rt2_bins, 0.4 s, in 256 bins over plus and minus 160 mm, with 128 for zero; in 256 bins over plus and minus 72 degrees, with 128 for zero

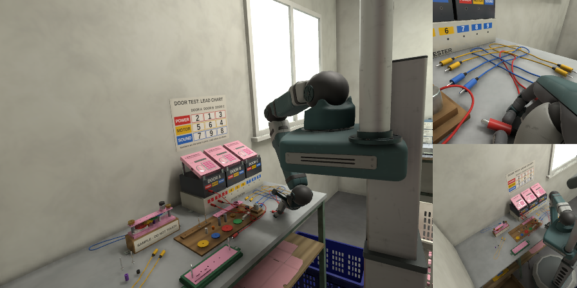R 319 -202 -5, 58 8 -81, 14 -99 1, 5, tips 19 32 105, 19 58 106, 6 45 62. Camera -76 733 527, 58 -79 -18, -81 -57 -10

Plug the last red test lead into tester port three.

0 128 128 128 128 128 128 227 128 127 128 128 128 129 128 128 128
